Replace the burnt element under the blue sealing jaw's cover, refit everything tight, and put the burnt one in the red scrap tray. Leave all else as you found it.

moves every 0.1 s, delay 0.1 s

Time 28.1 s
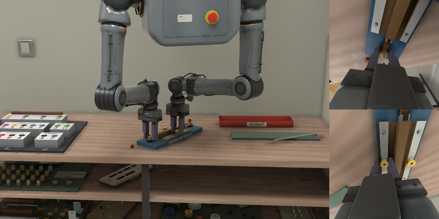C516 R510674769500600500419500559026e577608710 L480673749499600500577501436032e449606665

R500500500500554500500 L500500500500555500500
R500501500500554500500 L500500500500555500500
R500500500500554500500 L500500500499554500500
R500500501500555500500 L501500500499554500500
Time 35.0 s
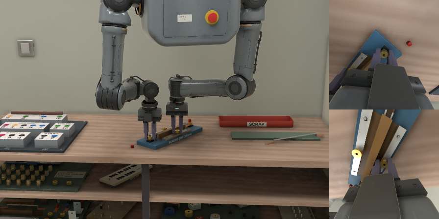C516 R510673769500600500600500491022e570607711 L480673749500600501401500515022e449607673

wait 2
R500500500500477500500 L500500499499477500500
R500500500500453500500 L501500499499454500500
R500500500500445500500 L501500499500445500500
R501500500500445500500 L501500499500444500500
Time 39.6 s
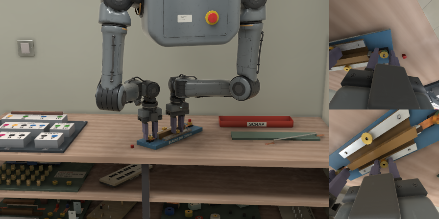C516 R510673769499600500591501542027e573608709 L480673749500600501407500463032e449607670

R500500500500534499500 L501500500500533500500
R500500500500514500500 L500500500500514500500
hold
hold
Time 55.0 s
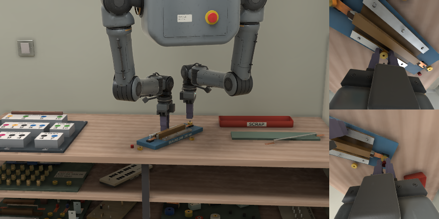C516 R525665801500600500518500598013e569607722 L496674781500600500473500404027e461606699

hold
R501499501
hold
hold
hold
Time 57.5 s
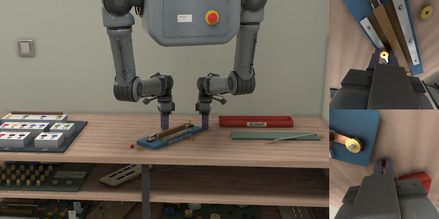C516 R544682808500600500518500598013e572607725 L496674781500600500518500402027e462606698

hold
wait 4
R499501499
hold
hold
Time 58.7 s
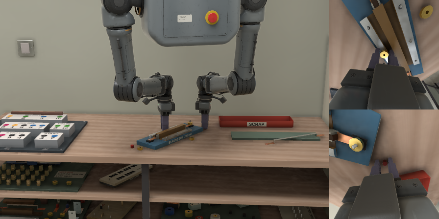C516 R544678808500600500518500598025e572607724 L496674781500600500518500402027e462606698

R487466495
R475470491
R467478489
R466490488
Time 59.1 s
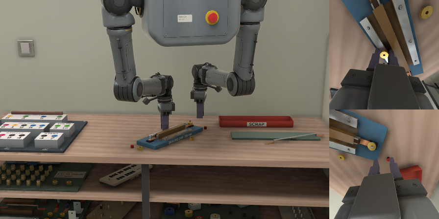C516 R536665805500600500518500598032e571607722 L496674781500600500518500402027e462606698

R471499490
R482506494
R493508498
R499505499
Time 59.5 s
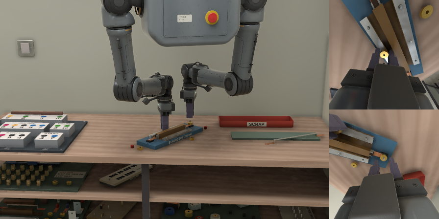C516 R526665802501600500518500598032e569607722 L496674781500600500518500402027e462606698

R500502499
hold
hold
hold
R500510500
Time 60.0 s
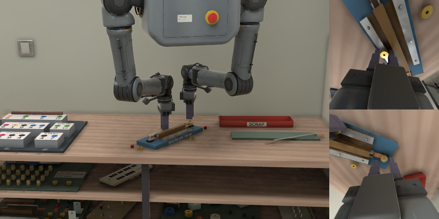C516 R526666801500600500518500598032e569607722 L496674781500600500518500402027e462606698

R500520499 L500500499
R501519499
R501513500
R500506500
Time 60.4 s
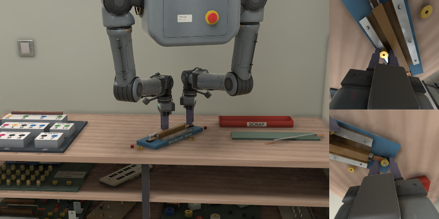C516 R526673801500600500518500598032e569607723 L496674781500600500518500402027e462606698

R500502500
hold
R500500500500501500468 L500500500500500500473
hold
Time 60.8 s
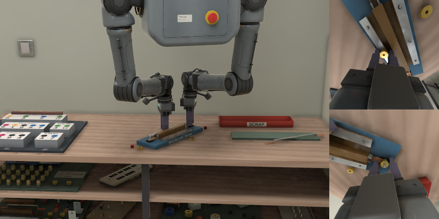C516 R526674801500600500519500598032e569607723 L496674781500600500518500402027e462606698

hold
hold
hold
hold
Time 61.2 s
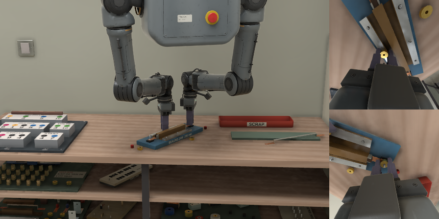C516 R526674801500600500519500598021e569607723 L496674781500600500518500402022e462606698

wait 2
R500500500500478500500 L500500500500478500500
R500500500500457500500 L500500500500457500500
R500500499500449500500 L500500500500450500500
R500500499500449500500 L500500500500449500500e511498502
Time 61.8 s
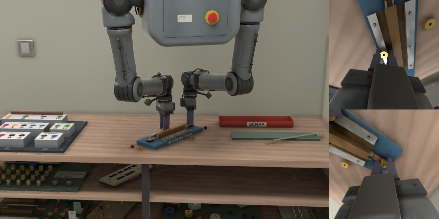C516 R526674801500600500487500599021e570607724 L496674781500600500547500412022e463606697

R500500499500450500500e501499505 L500500500500449500500
R500500499500449500500 L500500500500449500500
R500500499500449500500 L500500500500449500500
R500500499500450500500 L500500500500449500500
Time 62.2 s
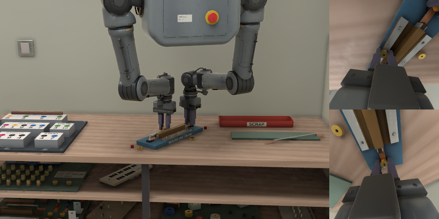C516 R526674801500600500422500562021e571606726 L496674781500600500595500470022e467605698

R500500500500450500500 L500500500500449500500e506498503
R500500500500449500500e503497513 L500500500500449500500e500500500
R500500500500449500500 L500500500500449500500e499500500
R500500499500450500511 L500500500500449500510e500500500
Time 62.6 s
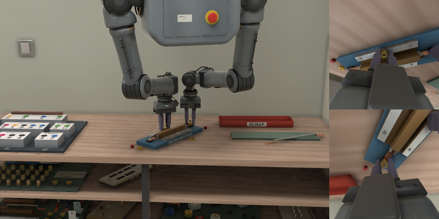C516 R526674801500600500401500490021e572605732 L496674781500600500589500545022e470604700

R500500499500450500500 L500500500500449500505e500500500
R500500499500457500500 L500500500500457500500e498500499
R500500500500494500500 L500500500500493500500
R500500500500533500500 L500500500500533500500
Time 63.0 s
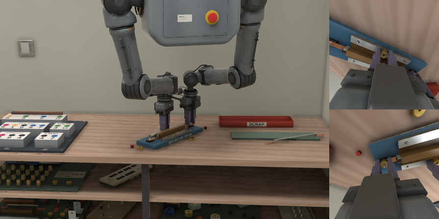C516 R526674801500600500433500426027e575602740 L496674781500600500537500593029e470604700

R499500499500552500500 L500501499500552500500
R499499500500555500500 L499501499500554500500
R500500501500555500500 L500500500500554500500
R501500500500555499500 L500500501500555500500
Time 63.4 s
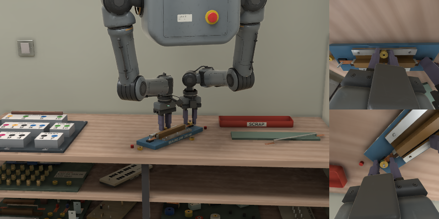C516 R525674801499600499402499481032e572604733 L496674781499600500585501553027e465605698

R500500500501554499500 L500500500500555499500
R500500501501554500500 L500500500500554499500
R500500500500554500500 L500500500500554500500
R500500500500554500500 L500499501500554500500
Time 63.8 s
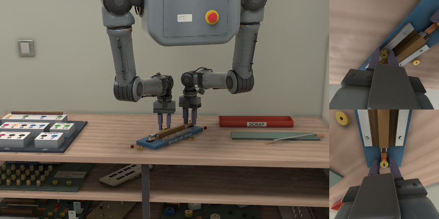C516 R526674801500600500420500560032e571606727 L496674781500600500596500472027e462606698

R500500500500554500500 L500499501500554500500
R500500500500554500500 L500500500500554500500
R500500501500554500500 L500500500500554500500
R500500501500554499500 L500500500499554500500
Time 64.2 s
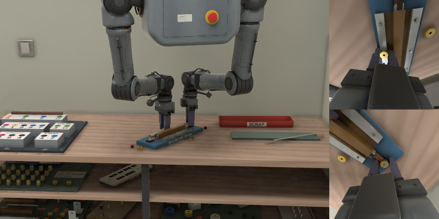C516 R526674801500600500490500600032e569606723 L496674781500600501545501411027e460605700

R500500500500554499500 L500500500499554500500
R500500500500554500500 L500500500500554500500
R500500500500554500500 L500500500500554500500
R500500500500555500500 L500500499500555500500
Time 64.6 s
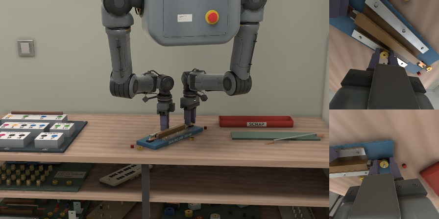C516 R526674801500600500566500575032e567606722 L496674781500600501465501406027e457604706

R500500501500554500500e487498504 L501500500500554500500
R500500500500550500468 L500500500499550500473
R499499500500533499500 L499500500499533500500e494495513
R501500500500514499500 L500500500500514499500
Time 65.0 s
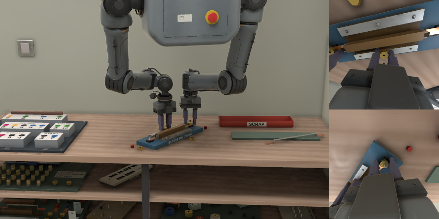C516 R525674801499600500600501497032e562606724 L496674781500600500406500467027e452600716

R501500499500504500500
R500500499
hold
L501500499500500500500
hold
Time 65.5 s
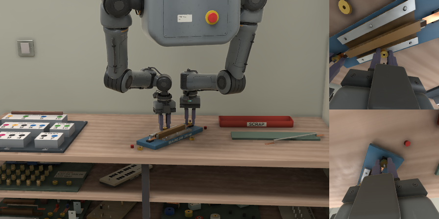C516 R526674801500600500600500490021e562606724 L496674781500600500404500473022e451600716

hold
R500500500500477500500 L501500500500477500500
R500500499500453500500 L501500500500453500500
R500500499500445500500 L501500500500445500500
R500500499500445500500 L501500500500444500500
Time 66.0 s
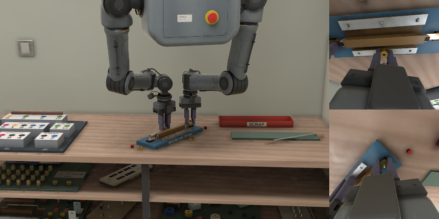C516 R526674801500600500594500534021e564606723 L496674781500600500424500435022e454602713

R500500499500444500500 L501500500500444500500
R500500499500444500500 L501500500500444500500
R500500500500445500500 L501500500500444500500
R500500500500445500500 L501500500500444499500
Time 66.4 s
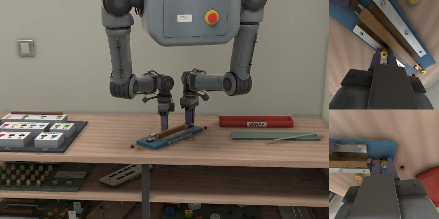C516 R525674801500600500537500593021e568607722 L495674781500600500497500400022e458604704

R501500500500445500500 L501500501500444499500
R501500500500445500500 L501500501500444500500
R501500500500445500500 L501500501500444500500
R501500500500446500500 L501500501501444500500
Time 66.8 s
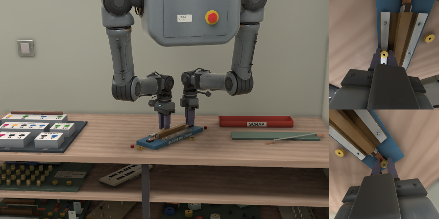C516 R525674801500600500456500590021e570606724 L496674781500600500572500431022e460606700

R500500500501446500500 L501500501501444500500
R500500501501445500500e504498509 L501500501501444500500
R500500501501445500500 L500500501501444500500
R500500501501445500500 L500500501501444500500
